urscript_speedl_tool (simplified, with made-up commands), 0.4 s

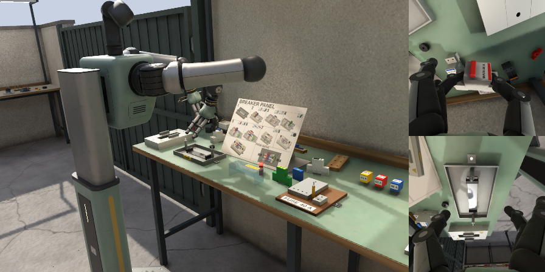R -23 452 1540, -23 95 21, -70 -1 -71, 104, tips 0 -62 145, 23 102 129, 0 60 147, -23 102 129. L -54 453 1883, 25 97 6, -23 0 97, 38, tips 0 29 144, 23 -79 145, 0 -26 146, -23 -79 145. Base. Camera 603, -2 29 96, 100 6 0

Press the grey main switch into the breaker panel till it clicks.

right: speedl(in_tool([0.000, 0.001, 0.000, 0.00, 0.00, 0.00]), a=5)
right: rq_move(44)
right: set_thumb([0.000, 0.000, 0.000])
right: set_index([0.000, 0.000, 0.000])
right: set_middle([0.000, 0.000, 0.000])
right: set_ring([0.000, 0.000, 0.000])
left: speedl(in_tool([0.025, -0.066, -0.014, -0.10, 0.40, -0.61]), a=5)
left: rq_move(209)
left: set_thumb([0.000, 0.000, 0.000])
left: set_index([0.000, 0.000, 0.000])
left: set_middle([0.000, 0.000, 0.000])
left: set_ring([0.000, 0.000, 0.000])
set_base([0.000, 0.000, 0.000])
